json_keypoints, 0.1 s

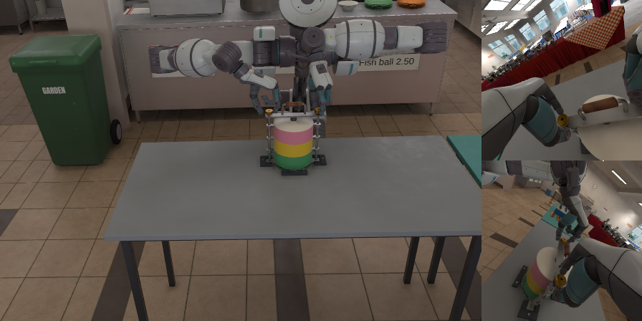R 654 -178 235, 3 11 -99, 15 98 12, 19, tips 21 31 153, 23 86 155, 9 54 92. L 649 11 234, 5 0 -100, -94 -34 -5, 18, tips 22 -31 153, 23 -85 155, 9 -53 91. Camera 2251 -185 1001, -85 -6 -53, -4 100 -4
{"right": {"points": [650.7, -191.7, 354.4, 650.8, -197.3, 232.9, 656.6, -159.0, 237.4], "thumb": [21.0, 30.6, 153.2], "index": [22.8, 85.9, 155.0], "middle": [8.8, 54.1, 92.5]}, "left": {"points": [642.6, 11.1, 353.6, 631.0, 4.9, 232.9, 666.8, 17.7, 234.8], "thumb": [21.5, -30.6, 153.3], "index": [22.6, -85.0, 154.8], "middle": [8.8, -53.0, 91.1]}}

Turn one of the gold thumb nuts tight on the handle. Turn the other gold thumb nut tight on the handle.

{"right": {"points": [659.1, -190.1, 354.6, 660.3, -195.7, 233.2, 651.4, -157.8, 237.6], "thumb": [21.0, 29.8, 153.2], "index": [22.8, 85.7, 155.0], "middle": [8.8, 54.2, 92.6]}, "left": {"points": [645.4, 7.6, 354.4, 635.1, -2.2, 233.7, 663.1, 23.6, 235.2], "thumb": [21.7, -31.2, 153.3], "index": [22.5, -84.9, 154.7], "middle": [8.8, -53.9, 92.8]}}
